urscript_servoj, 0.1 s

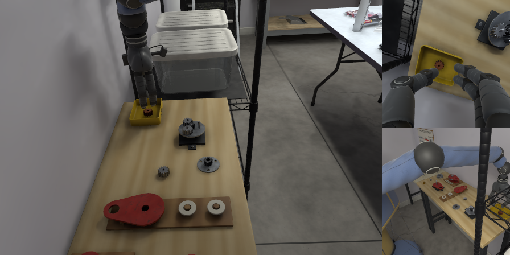R joints 114 -4 -128 59 -68 40 3, 952 87 84, 0 0 -100, -86 51 0, 34, tips 0 -29 177, 15 27 178, -15 28 178. Torso joints 543. Base. Camera 285 556 543, 57 -57 -59, -73 -68 -5
servoj([1.9980, -0.0631, -2.2333, 1.0248, -1.1864, 0.7039, 0.0493])
rq_move(198)
set_thumb([0.000, -0.029, 0.177])
set_index([0.015, 0.027, 0.178])
set_middle([-0.015, 0.028, 0.178])
set_torso([0.543])
set_base([0.000, 0.000, 0.0000])

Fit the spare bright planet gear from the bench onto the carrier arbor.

servoj([2.0287, -0.0450, -2.1611, 1.1455, -1.2014, 0.6612, 0.1145])
set_base([0.000, 0.000, -0.0005])
